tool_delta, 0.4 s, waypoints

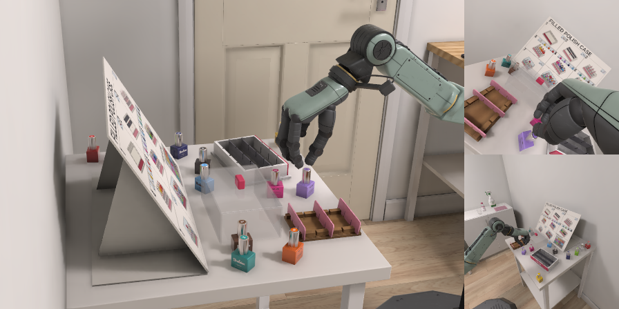R 155 540 1163, -7 100 -2, -95 -8 -30, 9, tips 19 42 148, 30 69 150, 9 70 150, -13 49 79. Base. Camera 632, 1 42 91, 100 -2 0

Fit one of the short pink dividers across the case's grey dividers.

R612459509501499507499t500500500i500500500m500500500r500500500 B500500500
